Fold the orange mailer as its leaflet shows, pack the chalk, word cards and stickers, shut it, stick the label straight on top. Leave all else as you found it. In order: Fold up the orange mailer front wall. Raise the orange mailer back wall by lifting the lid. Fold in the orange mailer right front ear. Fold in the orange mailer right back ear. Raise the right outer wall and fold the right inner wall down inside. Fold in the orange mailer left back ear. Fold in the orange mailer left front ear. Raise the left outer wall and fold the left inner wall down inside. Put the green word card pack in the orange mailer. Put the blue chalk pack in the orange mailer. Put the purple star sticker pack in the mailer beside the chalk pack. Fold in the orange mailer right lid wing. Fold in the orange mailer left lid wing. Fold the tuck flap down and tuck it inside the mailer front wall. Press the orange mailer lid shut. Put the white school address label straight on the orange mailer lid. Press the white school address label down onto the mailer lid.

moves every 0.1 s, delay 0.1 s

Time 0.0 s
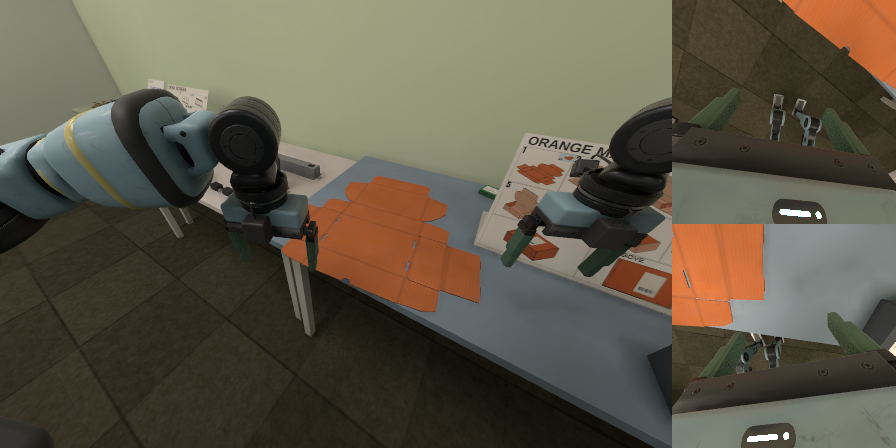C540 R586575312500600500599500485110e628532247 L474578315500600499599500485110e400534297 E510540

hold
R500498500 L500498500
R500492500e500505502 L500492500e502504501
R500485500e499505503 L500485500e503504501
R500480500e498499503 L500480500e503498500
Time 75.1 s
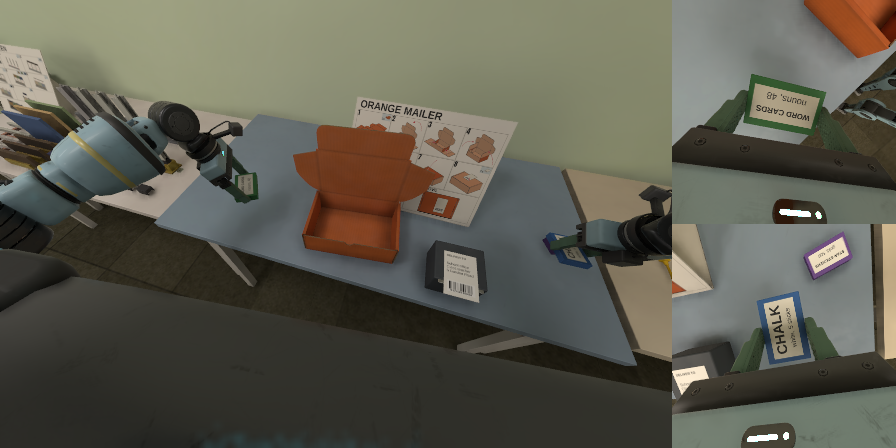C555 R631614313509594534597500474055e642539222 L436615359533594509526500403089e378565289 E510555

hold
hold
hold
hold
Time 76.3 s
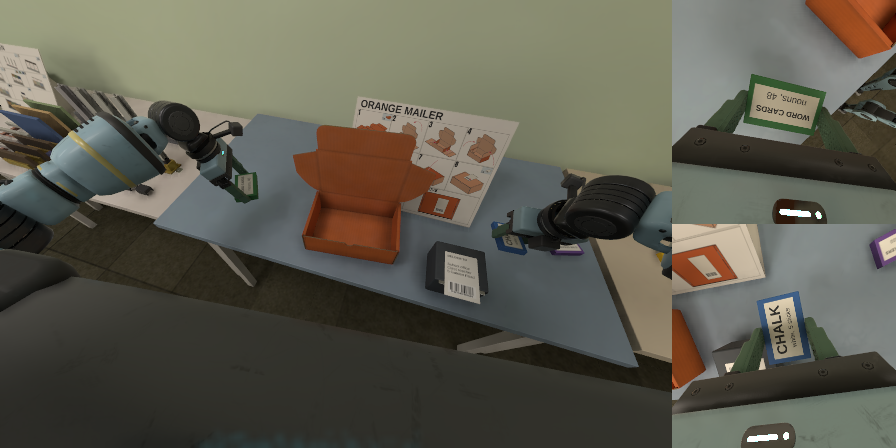C555 R598615322509593535597500476055e637536241 L436615359533594509526500403089e378565288 E510555

R439501518 L504499499500501500500
R440503517501499500500 L522503494500505500500
R441502518501499500500e466501544 L542503488500509500500
R441502518501498500500e461500543 L553504485500512500500
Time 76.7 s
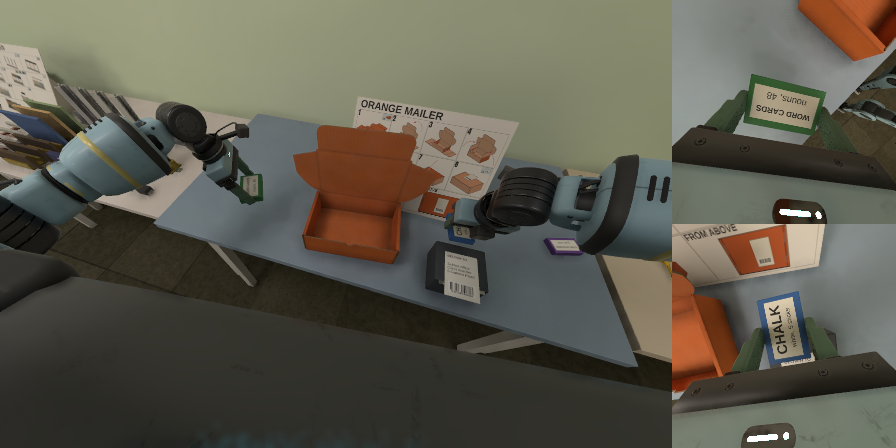C555 R572616329508592537598500478055e626537261 L443615357533594507521500402089e380566289 E510555

R440501518e458502540 L554503485500512500500
R440502517501499500500e455505536 L552503486500512500500
R441503517502499500500e454506532 L552504485500512499500
R440502517502498500500e451507529 L552504485500512499500
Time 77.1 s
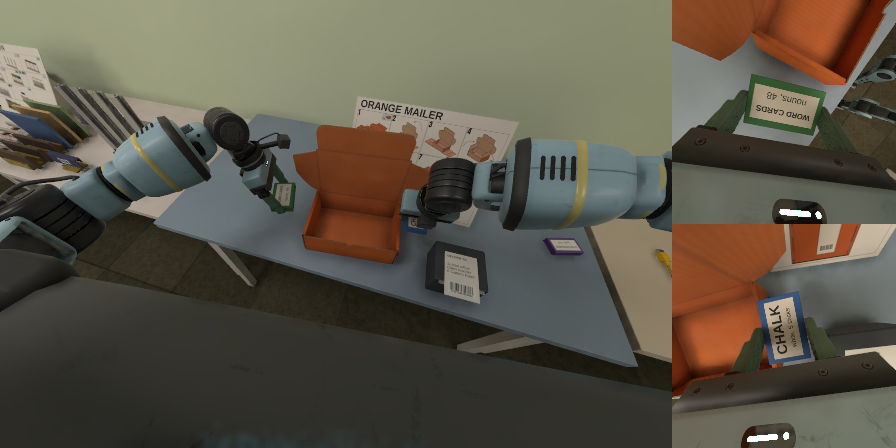C555 R546618336508592538598500480055e607538279 L466617351534594501503500400089e390570296 E510555

R444506515e452510524 L553505485500512500500
R465519510501499500500e466515515 L553502486500512500500
R488537504e483523506 L549506486500511500500
R501547500e493529501 L531523491500507500500
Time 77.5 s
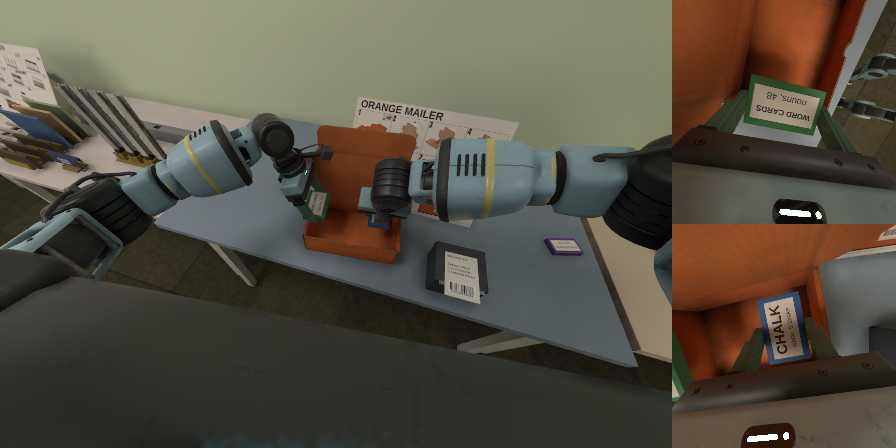C555 R527624341508592540598500481055e588542289 L489619345534594495485500401089e405572303 E510555

R502544500e493527500 L512537497
R501536499 L500547500
R500523500500500500510 L498544501
R501513500 L499536500
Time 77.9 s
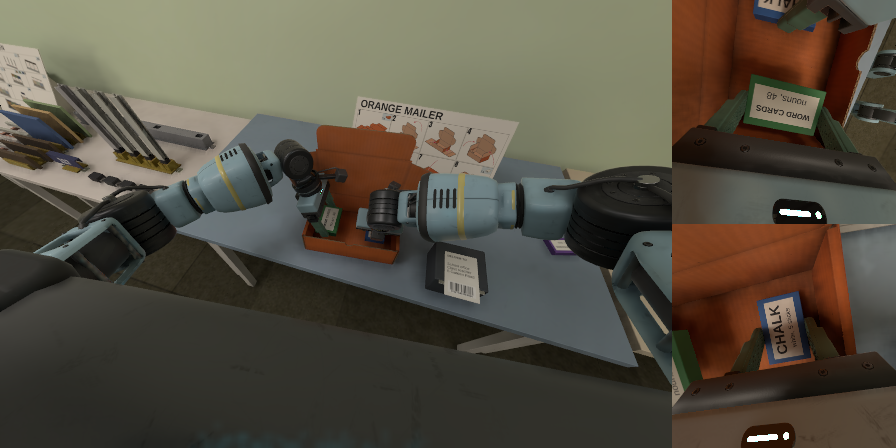C555 R527641341507591540598500481055e585553289 L494635344533594493481500402089e412579303 E510555

L500524500
L500512501
hold
hold
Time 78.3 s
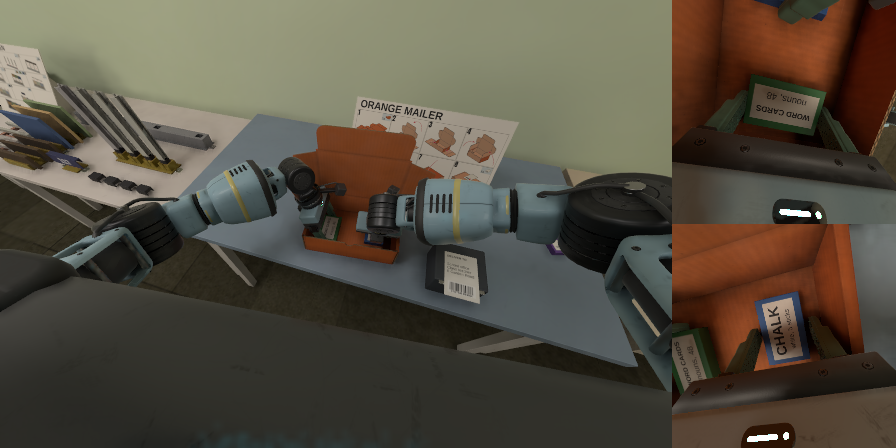C555 R527643341507592540598500481065e584556289 L494644344533594494481500402089e414583301 E510555

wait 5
L500499500
hold
L500499500
hold
hold
R500476500 L500500500500500500510
R499452500e509469501
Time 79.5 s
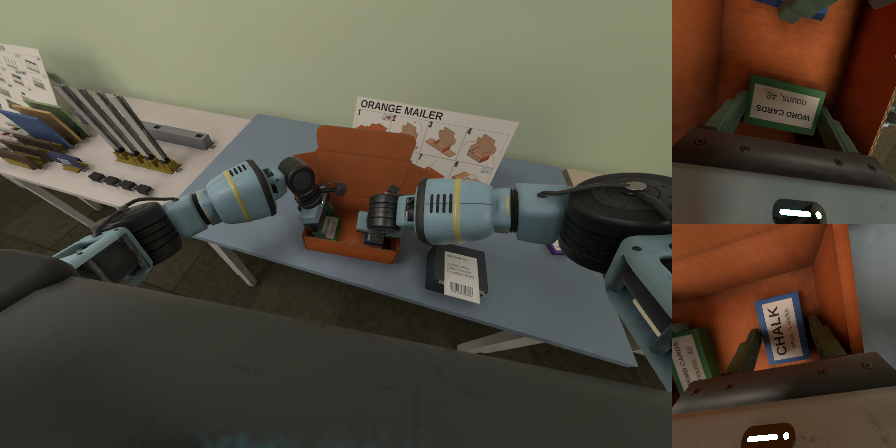C555 R527642341507592539598500481065e584556289 L494644344533594494481500402091e414583301 E510555

R499441500e509462500
R504448499e512467497
R526468498500499500500e526478490
R549489496500498500540e542489481
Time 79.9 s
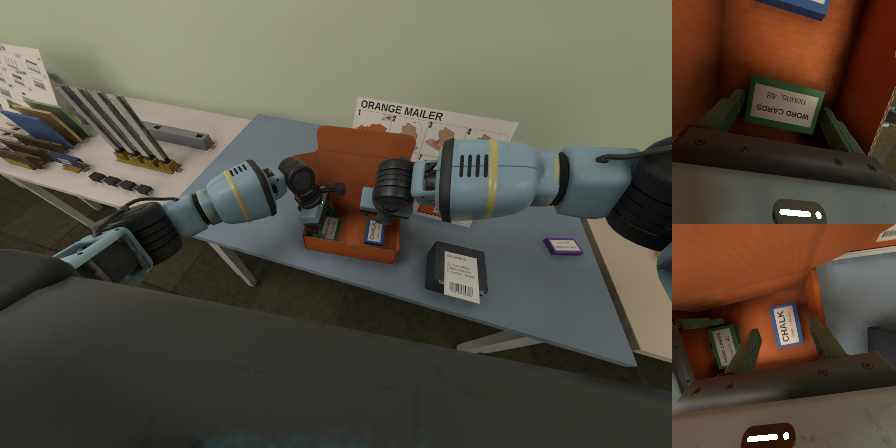C555 R529619341507591540598500482065e589542288 L494644344533594494481500402099e414583301 E510555

R561500495500498500540e548495474
R561500495500498500539e544496472
R561500494500497500500e543496468
R561501494500497500500e540498466
